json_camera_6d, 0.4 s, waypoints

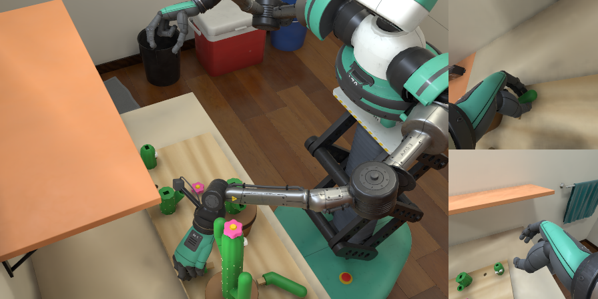R -159 -276 1400, -25 97 7, -97 -25 2, 44, tips 15 17 124, 24 76 125, 6 76 125, -9 40 66, -21 39 60. L -75 275 1262, 10 59 80, 63 -66 41, 21, tips 16 -30 125, 21 -66 126, 3 -65 126, -10 -40 66, -21 -39 59. Base. Camera 1152, 0 -68 -73
{"right": {"position": [-0.159, -0.276, 1.400], "rotation": [-0.032, 0.063, -0.998, -0.967, -0.254, 0.015], "gripper": 0.044, "thumb": [0.015, 0.017, 0.124], "index": [0.024, 0.076, 0.125], "middle": [0.006, 0.076, 0.125], "ring": [-0.009, 0.040, 0.066], "little": [-0.021, 0.039, 0.060]}, "left": {"position": [-0.075, 0.275, 1.262], "rotation": [-0.772, -0.462, 0.437, 0.628, -0.664, 0.407], "gripper": 0.021, "thumb": [0.016, -0.030, 0.125], "index": [0.021, -0.066, 0.126], "middle": [0.003, -0.065, 0.126], "ring": [-0.010, -0.040, 0.066], "little": [-0.021, -0.039, 0.059]}, "base": [0.000, 0.000, 0.000]}

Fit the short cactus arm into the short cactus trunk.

{"right": {"position": [-0.159, -0.276, 1.400], "rotation": [-0.032, 0.063, -0.998, -0.967, -0.254, 0.015], "gripper": 0.044, "thumb": [0.015, 0.017, 0.124], "index": [0.024, 0.076, 0.125], "middle": [0.006, 0.075, 0.125], "ring": [-0.009, 0.040, 0.066], "little": [-0.021, 0.039, 0.059]}, "left": {"position": [-0.076, 0.247, 1.244], "rotation": [-0.728, -0.497, 0.472, 0.676, -0.633, 0.377], "gripper": 0.006, "thumb": [0.017, -0.050, 0.119], "index": [0.021, -0.057, 0.124], "middle": [0.004, -0.056, 0.123], "ring": [-0.010, -0.040, 0.066], "little": [-0.022, -0.039, 0.059]}, "base": [0.000, 0.000, 0.000]}
